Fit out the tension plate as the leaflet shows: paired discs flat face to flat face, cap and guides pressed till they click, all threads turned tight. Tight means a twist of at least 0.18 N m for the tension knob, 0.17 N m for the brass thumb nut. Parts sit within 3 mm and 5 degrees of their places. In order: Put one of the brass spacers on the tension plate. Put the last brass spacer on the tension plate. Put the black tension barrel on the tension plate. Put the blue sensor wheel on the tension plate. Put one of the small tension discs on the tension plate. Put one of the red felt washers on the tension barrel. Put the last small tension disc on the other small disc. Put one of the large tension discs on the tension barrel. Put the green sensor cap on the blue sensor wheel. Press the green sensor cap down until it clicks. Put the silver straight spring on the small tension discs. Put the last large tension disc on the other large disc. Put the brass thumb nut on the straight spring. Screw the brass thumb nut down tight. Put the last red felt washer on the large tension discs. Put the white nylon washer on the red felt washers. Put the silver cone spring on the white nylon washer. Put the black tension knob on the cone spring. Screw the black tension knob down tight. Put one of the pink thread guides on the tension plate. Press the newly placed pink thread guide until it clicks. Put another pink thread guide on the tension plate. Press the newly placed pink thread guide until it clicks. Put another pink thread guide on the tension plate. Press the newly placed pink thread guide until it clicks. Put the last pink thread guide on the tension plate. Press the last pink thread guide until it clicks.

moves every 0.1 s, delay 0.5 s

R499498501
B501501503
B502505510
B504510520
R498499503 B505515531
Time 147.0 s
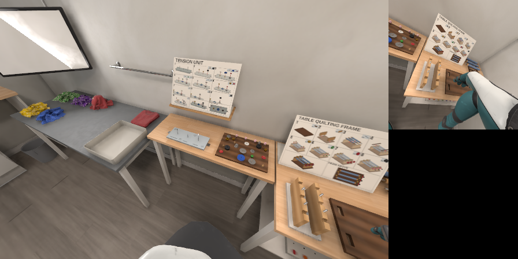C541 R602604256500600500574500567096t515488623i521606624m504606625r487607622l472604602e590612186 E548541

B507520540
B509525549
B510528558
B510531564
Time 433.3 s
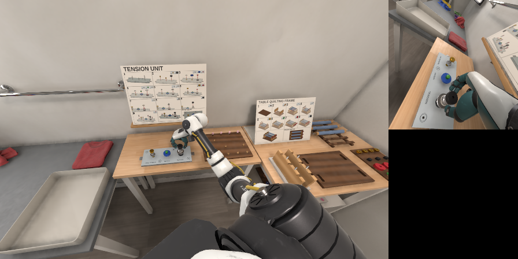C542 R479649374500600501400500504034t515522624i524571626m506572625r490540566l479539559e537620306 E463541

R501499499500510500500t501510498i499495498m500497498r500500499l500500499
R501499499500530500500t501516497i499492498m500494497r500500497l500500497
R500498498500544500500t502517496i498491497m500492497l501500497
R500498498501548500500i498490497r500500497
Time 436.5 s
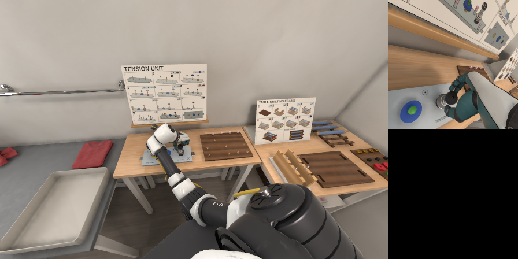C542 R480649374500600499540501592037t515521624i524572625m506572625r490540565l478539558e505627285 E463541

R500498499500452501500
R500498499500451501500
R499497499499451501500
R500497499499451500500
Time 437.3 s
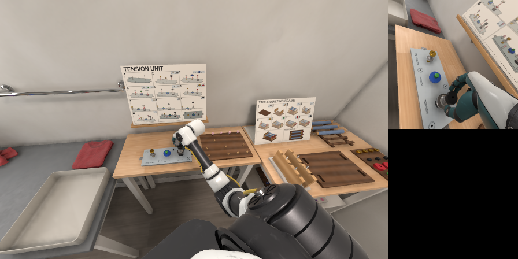C542 R479649374501600500414500550037t515521624i524572625m506572625r490540566l479539560e536626298 E463541

R501498499499499500500t500499500i500495500m500495500
R500499499i500495500m500495500
Rt500503499i500498499m500499499
R501499499500511500500t500510498i499496498m500497498r500500498l500500498
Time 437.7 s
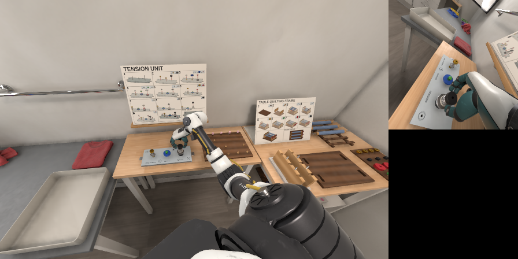C542 R479649374500600501400500500030t515524624i524568625m506569625r490540566l479539560e536619307 E463541

R501499499500530500500t501517496i499494498m500494497r500500497
R500498498500544500500t501517496i499492498m500492497l501500497
R500498498500549500500t502515497r500500497
R499498499501549500500i498491497r500500497l501501497
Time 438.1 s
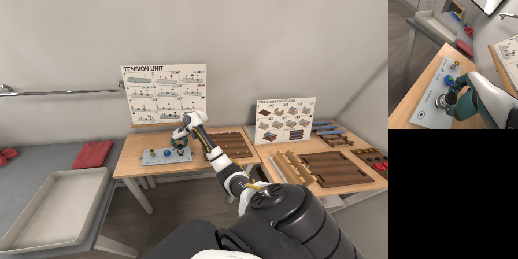C542 R479649374500600500400500499028t515523624i524565626m506566626r490540566l479539560e536619308 E463541

R499498499501549499500r500500497
R500498499500549499500i498491498r500500497l500500498
R500498499500549499500r500500497l500500498
R500498499500549499500
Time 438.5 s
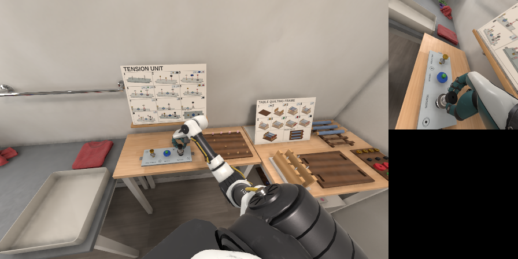C542 R479649374500600499415500552024t514527624i525566625m506567625r490540563l479539557e537626298 E463541

R500499499500549499500
R500499499500549499500t502515496r499501498l500501498
R500499499500549499500
R500499499500548499500
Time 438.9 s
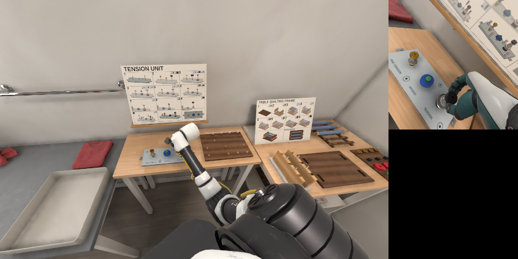C542 R479649374499600499471500596025t515527624i524566625m506566625r491540559l479540554e521631286 E463541

R500499499500549499500r500502499l500501499
R500498499500539499500t501508498i499496499m500496499r500501500
R500498498500519500500t501500500i500501500m500500501r500499500l500500501
R500498498t500498500i500503500m500502500r500499501l500499501
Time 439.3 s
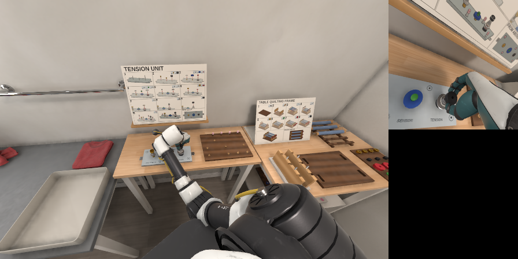C542 R480649375499600500543501591025t515526624i524565625m506566625r490541557l479541552e504627285 E463541

Rt501496500i500504500m500504500
R500498499500489500500t500495500i500507500m500506499r500500502l500500501
R499498499500470500500i500505500l500500502
R500499499501457500500t500499500m500502500r500499505l501499505
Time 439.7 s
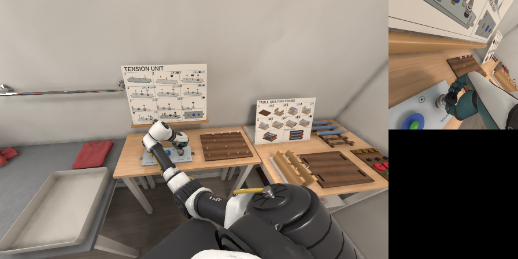C542 R480649374500600500583500556026t514525624i524565625m506566625r490541557l478542551e497620291 E463541

R500498499501452500500l501499504
R500498499501451500500l500500503
R500498499501451500500r500500502l500500502
R500498499500452500500r500500502
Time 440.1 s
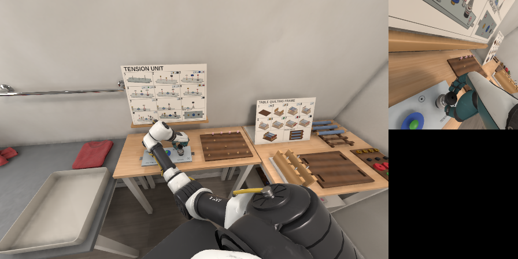C542 R480649374500600499570501572037t515520625i524572625m506572625r490541558l478541553e499623288 E463541

R499497499500451501500r500500502
R499498499500451501500r500500502l500500501
R500498498500451501500
R500498498500451501500
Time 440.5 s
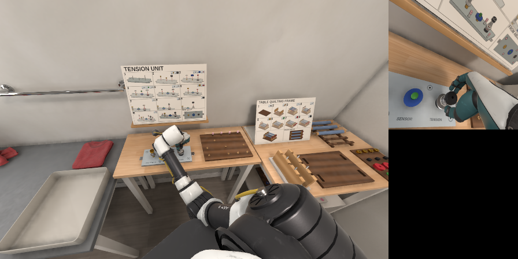C542 R479649374501600500506500600037t515521624i524573625m506572625r490540563l478540557e512630284 E463541

R499497499500451501500
R499497499499452501500l501499501
R500498499499451500500
R500498499500461501500t500505500i500495500m500496500
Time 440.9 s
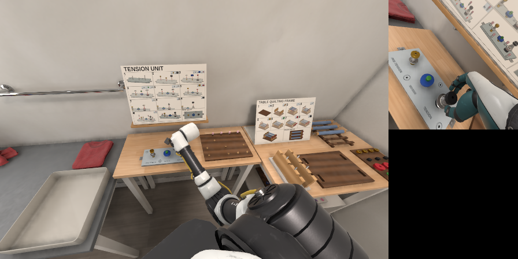C542 R479649374501600500445501583037t515521624i524573625m506572625r490540565l478540558e525630288 E463541

R500497500500481501500
Rt500505500i500495500m500496500
R500498498t500505500i500495500m500496500
R500498498499500500500t500500499i500495500m500496500
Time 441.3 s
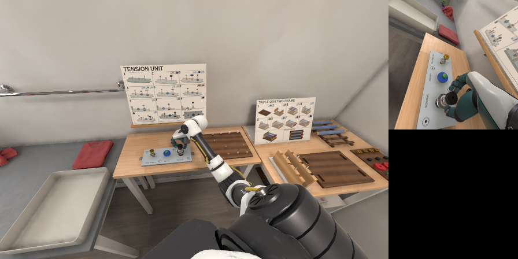C542 R479649374501600500401501516037t515521624i524573625m506572625r490540566l479539559e537621304 E463541

Rt500503499i499498499m500499499
R500499499500510500500t501510498i499497499m500497499r500501499l500500499
R500499499500530500500t502516496i499494498m500495498r500500497l500500497
R500498498500544500500t502517496i499492498m500493498l501500497
